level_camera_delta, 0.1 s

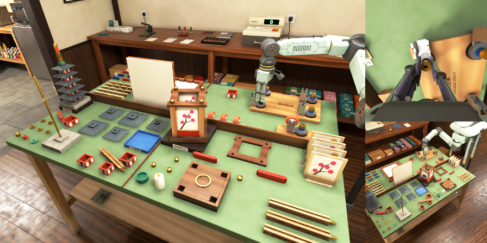R 370 569 1031, 0 100 0, 63 0 78, 23. Base. Camera 642, -3 56 83, 100 5 0

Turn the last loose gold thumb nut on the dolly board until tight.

R501499500500503500495 B500500500
